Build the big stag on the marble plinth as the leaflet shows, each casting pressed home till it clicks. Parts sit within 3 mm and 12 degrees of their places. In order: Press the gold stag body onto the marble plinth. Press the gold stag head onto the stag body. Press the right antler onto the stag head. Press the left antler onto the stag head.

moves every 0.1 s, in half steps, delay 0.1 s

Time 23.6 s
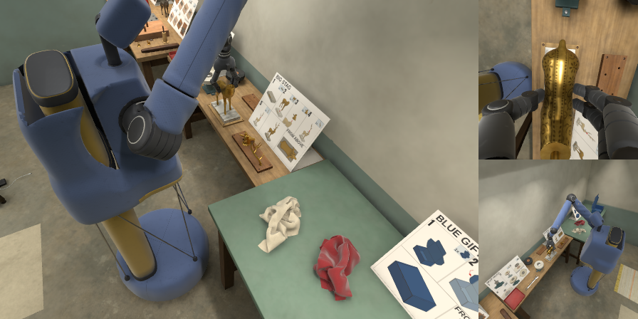C546 R484705578501600501589499546047t500466676i515534677m485536678e503548491

R497504499
R497504499
R497508499
R498512501
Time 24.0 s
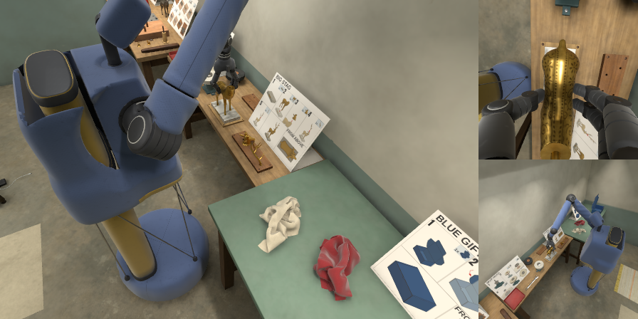C546 R484706578501600501589499546046t500466676i515534677m485536678e503549492

R498514501
R497520499
R497524499
R497526499
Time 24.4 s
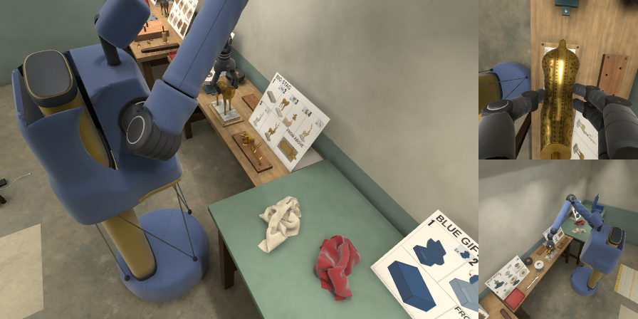C546 R484707578501600501589499546046t500466675i515534677m485536678e504549492

R498494501
hold
hold
hold
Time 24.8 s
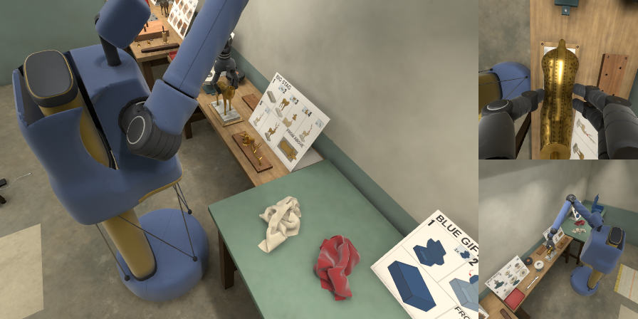C546 R484707579501600501589499546046t500466676i515534677m485535677e504549492

hold
hold
R497494499500500500500
hold
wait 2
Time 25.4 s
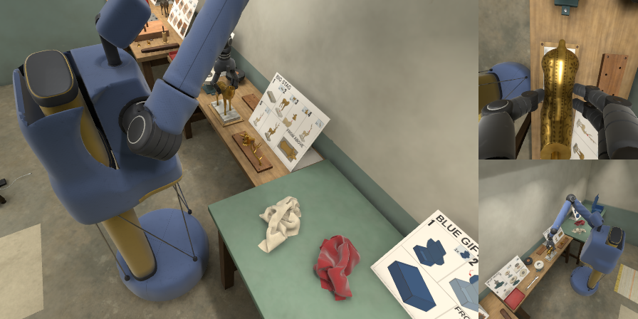C546 R484706578501600501589498546048t500465676i515534677m485536678e504549492

R497498499t500521493i500484496m500482496
Rt500505499i500496499m500496499
Rt500499500i500501500m500501500
Rt500498500i500502500m500502500
Rt500497500i500503500m500503500
Rt500495500i500505500m500505500
Rt500491500i500508500m500508500
Rm500505500
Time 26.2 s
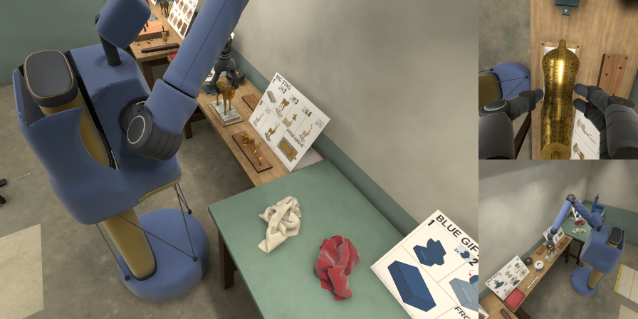C546 R484706578501600501589499546057t500460676i515539677m485541678e504549492

hold
Rt500499501i500502501
R498494501
R497484499
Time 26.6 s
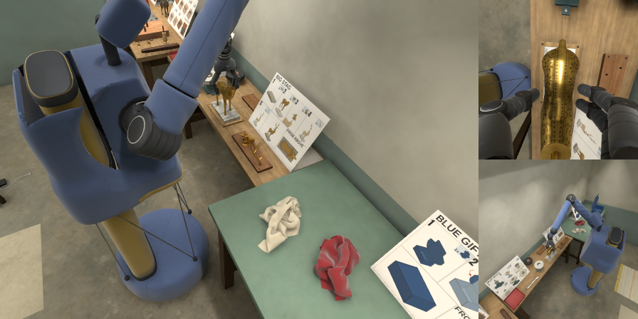C546 R484706578501600501589499546068t500454676i515545678m485545678e504549492

R497468499
R497444499
R498424497
R501416490
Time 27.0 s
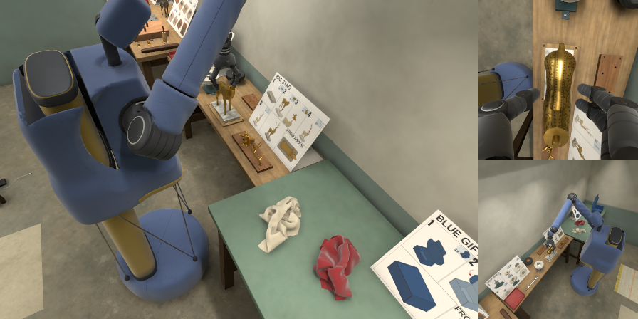C546 R484698578501600501589499546068t500454677i515545678m485545678e502546489

R507422473t500506500i500494500m500494500
R519434445499502498500t500512500i500488500m500488500
R530454420501504497500t500512500i500488500m500488500e508460419
R537482404501506497500t500512500i500488500m500488500
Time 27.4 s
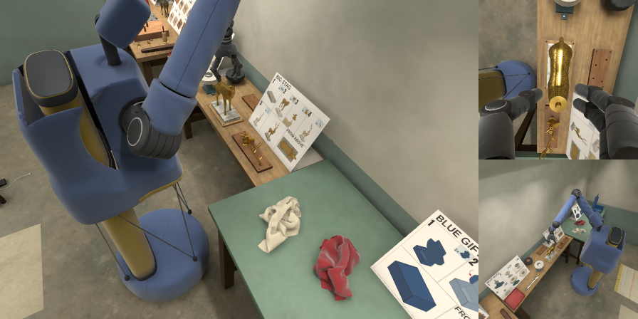C546 R487683570502600502589498545052t500462677i515537678m485537678e501536476

R538508399500506496500t500506498i500496499m500496499
R538530402500504496500t500502500i500499500m500499500
R536542407500504496500t500504499i500497499m500498500e535500452
R534548411500504496500t500515496i500488497m500489498e534504459
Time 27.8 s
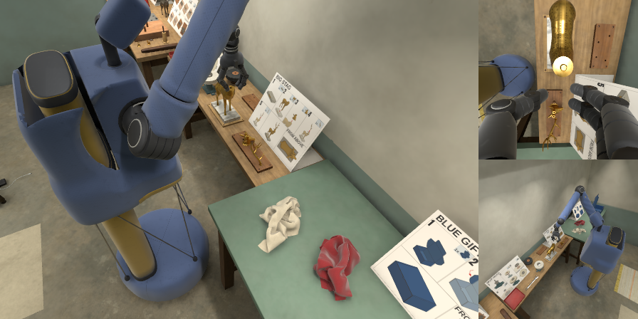C546 R496686549505600503591495542038t500470676i515531678m485531678e507532460

R533552409500504496500t500501500i500496500m500496500e536510463
R531554410500504496500t500507498i500494499m500494499e552522463
R532554412500504496500t500493502i500503501m500503501e581544455
R534556411500506496500i500502501e607566445
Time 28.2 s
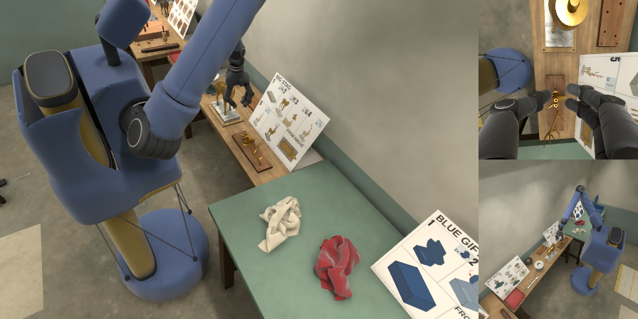C546 R503697530507600504592492539023t500478675i515523677m485524677e515534450

R532558416500504496500t500494502i500503501m500503501e605576446
R527560431500504496500e597582460
R517556450e573570478
R508546474e547552498
